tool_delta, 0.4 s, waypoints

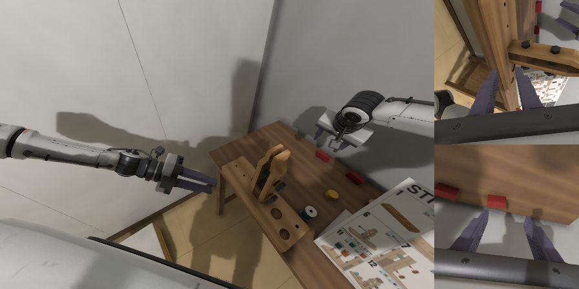R 433 422 404, 33 87 38, -66 -7 75, 68. L -21 459 238, 90 44 -4, 44 -86 25, 33. Base. Head 15 47. Camera 561, 0 73 68, 100 0 0

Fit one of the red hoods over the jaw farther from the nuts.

R484472600510500501500 L500500500500500500500 B500500500 E500500
